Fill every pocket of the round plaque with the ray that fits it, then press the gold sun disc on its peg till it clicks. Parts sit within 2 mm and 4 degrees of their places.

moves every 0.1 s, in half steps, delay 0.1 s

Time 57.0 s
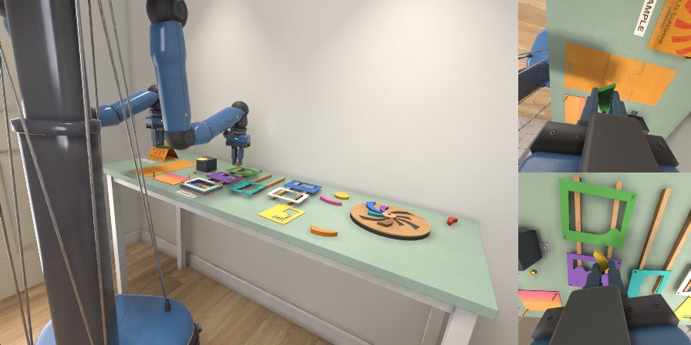C516 R479580544500600500596500471016e434540481 L386568564500600500551500586023e342533501

hold
L498498499
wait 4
B499497499
L500500500 B498493498
B496489496
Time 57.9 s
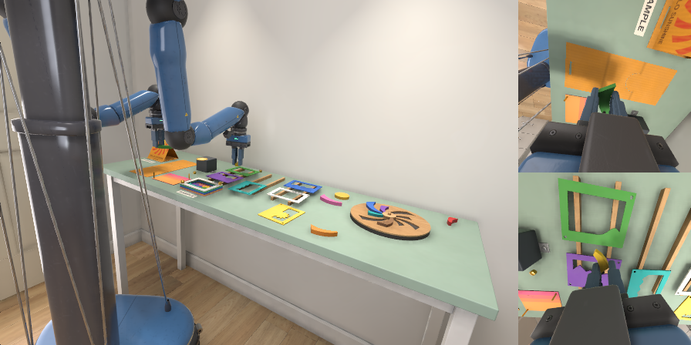C516 R479580544500600500596500470016e434540481 L387568564500600500551500586023e342533501

B495486495
B494483493
B493480492
B491477491
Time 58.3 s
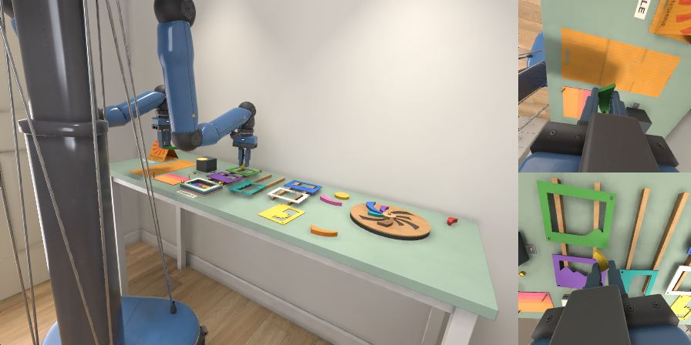C516 R488580540500600500595500469016e441540478 L396569561500600500553500585023e349533500

B490473491
B489470489
B488468488
B487466487
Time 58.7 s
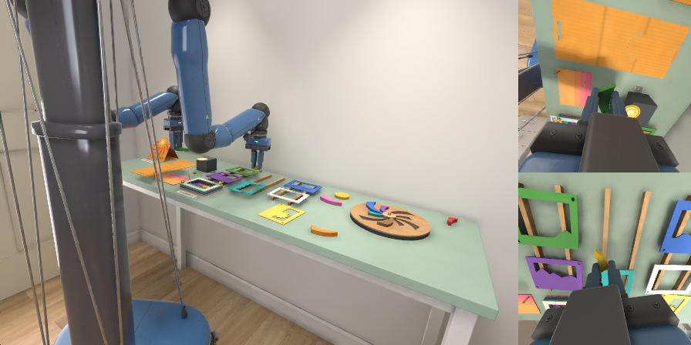C516 R503580532500600500594500466016e453540472 L411569556500600500555500583023e362533496

R501500498 B487463486
B486461485
B485459485
B484457484
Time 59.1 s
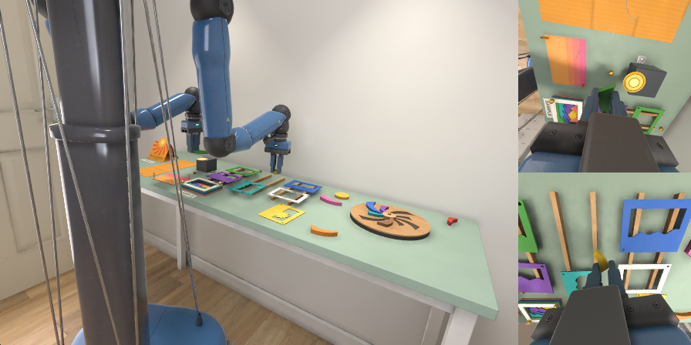C516 R523580520500600500592500462016e470540462 L432569548500600500559500581023e380533491

B483456483
B482454483
B482453483
B483452482
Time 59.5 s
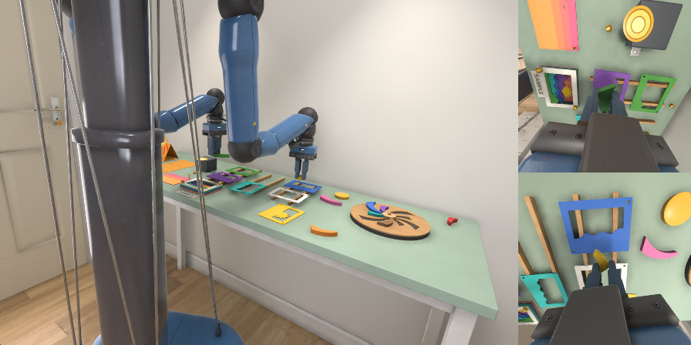C516 R546580505500600500590500457016e490540450 L457569538500600500563500578023e402533483

B482452481
B482452482
B482452482
B482452482
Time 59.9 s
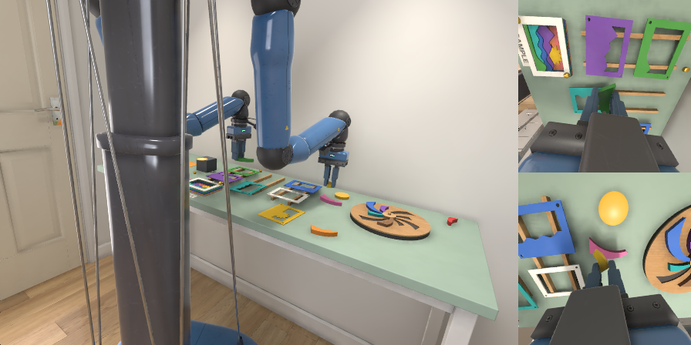C516 R570580487500600500588500452016e511540436 L484569525500600500567500574023e425533474

B482452482
B482453482
B483454482
B483455483
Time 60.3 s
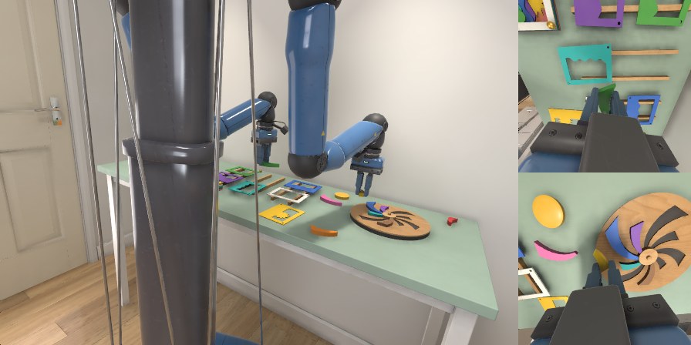C516 R593580468500600500585500447016e531540420 L509569511500600500571500570023e447533463

B484456484
B484458484
B485460485
B486462486
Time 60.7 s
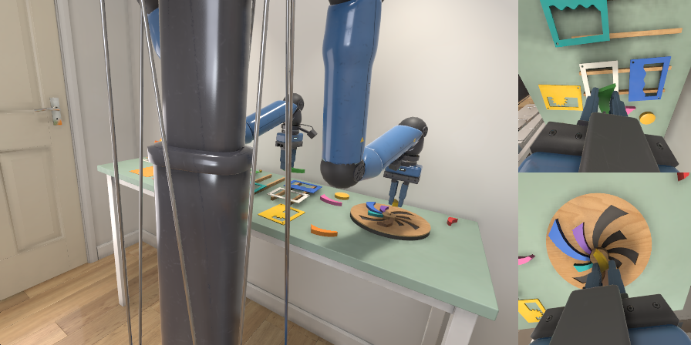C516 R613580450500600500582500443016e549540405 L531569497500600500575500566023e467533452

B487464487
B488467487
B489470488
B490473490
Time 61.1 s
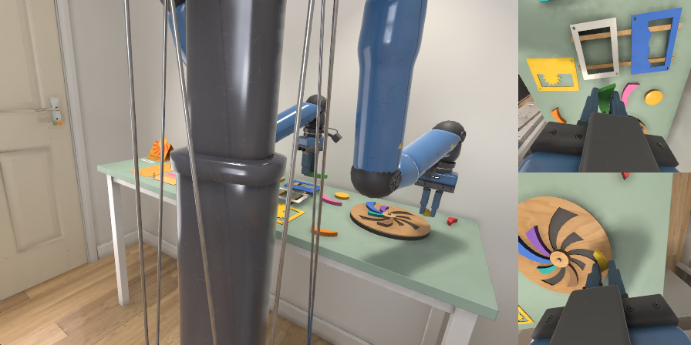C516 R628580435500600500580501440016e563540392 L548569485500600500577500563023e483533443

B491475491
B492478492
B493481493
B495485494
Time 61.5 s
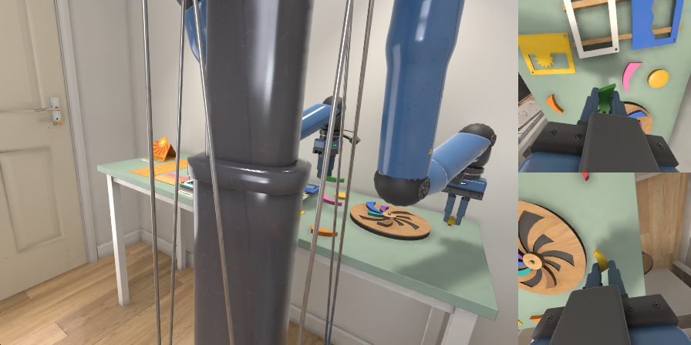C516 R639580423500600500578501437016e574540381 L560568476500600500579500561023e496533434

B496488495
B497492497
B498495499
hold
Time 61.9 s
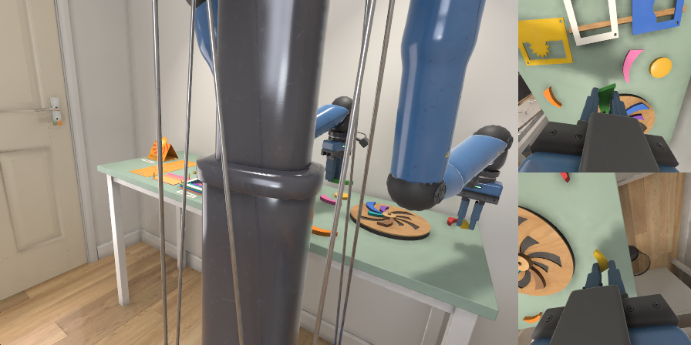C516 R642580419500600500577501436016e577540378 L564569473500600500580500560023e499533432

hold
L515512486500492500500
L535524469500482500500
L553536452500474500500
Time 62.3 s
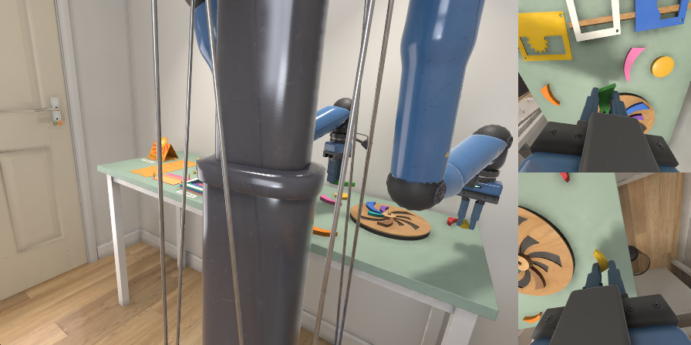C516 R642580419500600500577500436016e577540378 L567570471500600500577500564023e500533431

L565544439501468498500
L569546434501464498500
L568540437499464497500
L553530450499472497500
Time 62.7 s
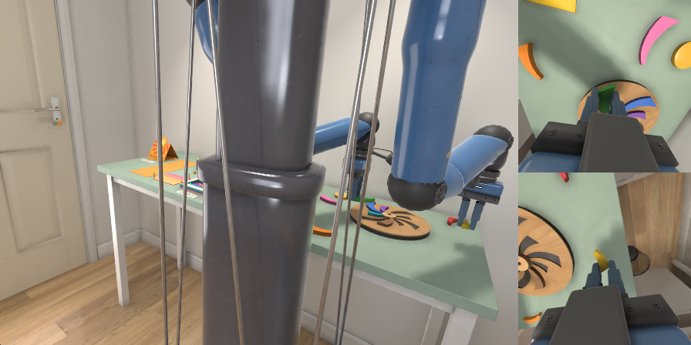C516 R642580419500600500577500436016e577540378 L582581456499600500556500583023e508531427

L539520464501480498500
L524518478500488500500
L512516489500494500500
L504510495
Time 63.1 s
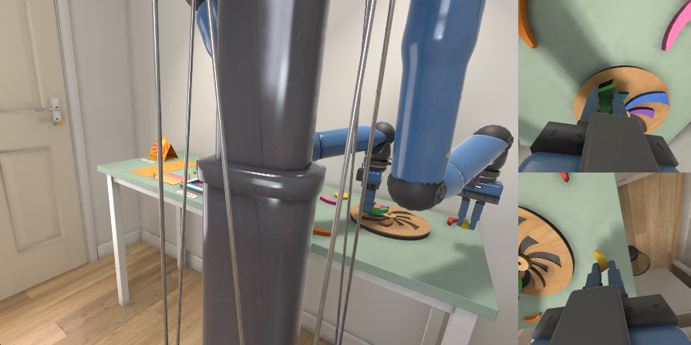C516 R642580419500600500577500437016e577540378 L588585450499600500547500588023e512529426

hold
hold
L497512503
L494524505
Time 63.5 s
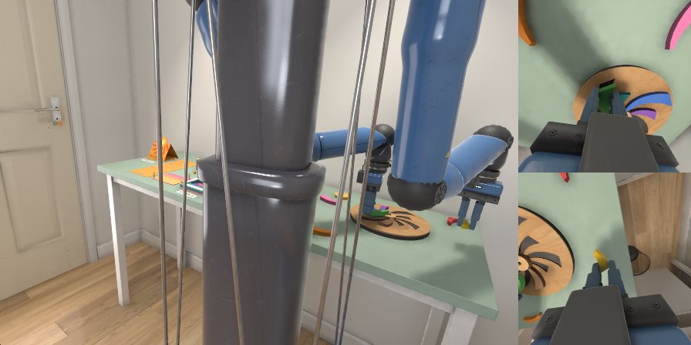C516 R642580419500600500577500436016e577540378 L588587450500600500547500588023e512529426

L497522503499502497500
L499514502
L500510500500500500500
L500506500
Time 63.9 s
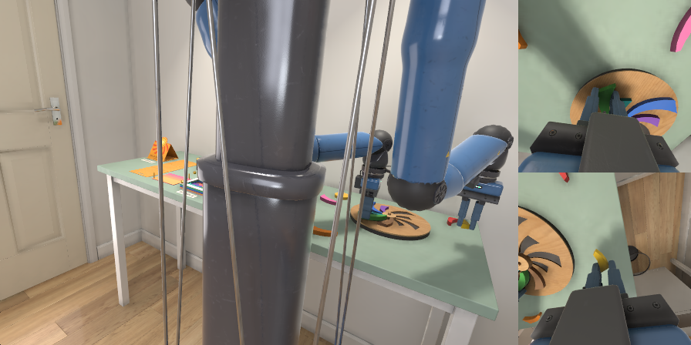C516 R642580419500600500577500436016e577540378 L588590451501600500548500588024e511529426

L500508500
L498510499
L498510499
L498510499
